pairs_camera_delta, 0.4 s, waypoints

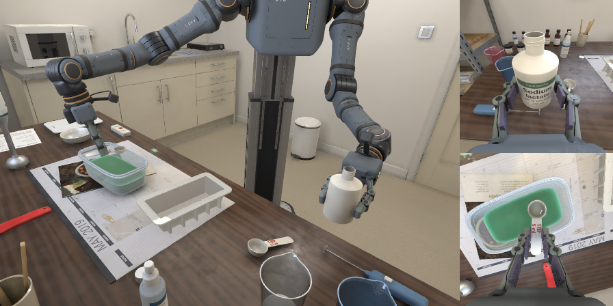R -381 -15 813, 18 85 50, 49 36 -79, 20. L 236 105 581, -62 57 -54, -77 -30 56, 62. Camera 501, 2 -89 -45

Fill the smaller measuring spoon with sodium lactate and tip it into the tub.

R: position x=+1 y=-1 z=-1 grip=-8 | L: position x=+1 y=+0 z=-1 rotation rx=-0.1 ry=+0.0 rz=+0.0 grip=-6
